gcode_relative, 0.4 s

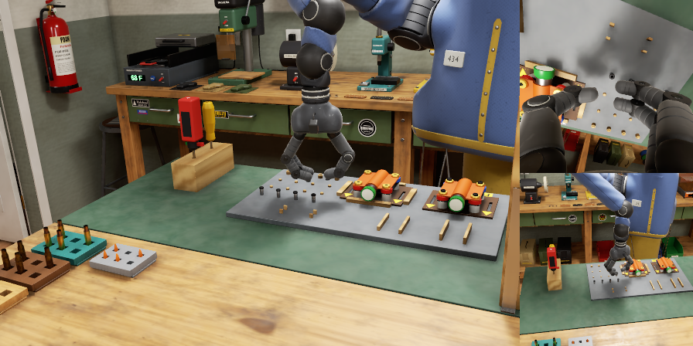R 666 -60 64, -1 1 -100, 60 -80 -1, 24, tips 0 -24 159, 15 22 160, -15 22 160. Camera 1516 794 515, -59 -74 -34, -77 64 -6

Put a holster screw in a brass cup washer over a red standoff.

G91 G1 X11.7 Y-2.6 Z-7.6 A0.0 B0.1 C-2.2 S24.1
